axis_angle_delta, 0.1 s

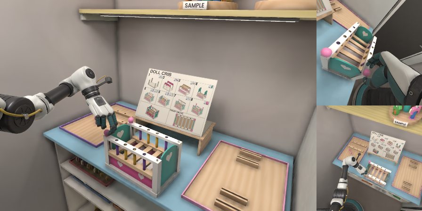R 537 -293 188, 0 0 -100, -46 -89 0, 37, tips 15 21 124, 24 73 125, 7 73 125, -10 40 66, -21 39 59. Base. Camera -99 -637 601, 90 19 -40, 22 -97 3

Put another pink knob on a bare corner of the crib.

position: 0.0 -0.1 1.9; rotation: -0.02 0.03 1.00 5.9; gripper: 3.8; thumb: 0.0 -0.1 0.0; index: 0.0 0.0 0.0; middle: 0.0 0.0 0.0; ring: 0.0 0.0 0.0; little: 0.0 0.0 0.0
base: 0.0 0.0 0.0
